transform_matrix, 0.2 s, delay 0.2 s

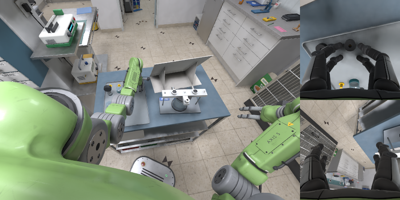R 493 -350 281, 41 -15 -90, 3 99 -15, 126, tips 18 -74 147, 18 74 147, -18 74 147, -18 -74 147. L 599 342 23, -1 0 -100, -95 -31 1, 37, tips 18 27 147, 18 -26 147, -18 -26 147, -18 26 147. Base. Head 23 57. Camera 98 28 766, 50 21 -84, 39 -92 0
right matrix: -0.912 0.032 0.409 0.493 -0.034 0.988 -0.152 -0.350 -0.409 -0.153 -0.900 0.281; gripper: 0.126; thumb: 0.018 -0.074 0.147; index: 0.018 0.074 0.147; middle: -0.018 0.074 0.147; ring: -0.018 -0.074 0.147
left matrix: 0.310 -0.951 -0.006 0.599 -0.951 -0.310 0.002 0.342 -0.004 0.005 -1.000 0.023; gripper: 0.037; thumb: 0.018 0.027 0.147; index: 0.018 -0.026 0.147; middle: -0.018 -0.026 0.147; ring: -0.018 0.026 0.147
base: 0.000 0.000 0.000
head: 0.406 0.998

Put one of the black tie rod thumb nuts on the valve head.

right matrix: -0.912 0.032 0.409 0.493 -0.033 0.988 -0.152 -0.350 -0.409 -0.152 -0.900 0.281
left matrix: 0.310 -0.951 -0.005 0.599 -0.951 -0.310 0.002 0.343 -0.003 0.004 -1.000 0.022; gripper: 0.028; thumb: 0.018 0.022 0.147; index: 0.018 -0.021 0.147; middle: -0.018 -0.021 0.147; ring: -0.018 0.021 0.147
head: 0.404 0.998
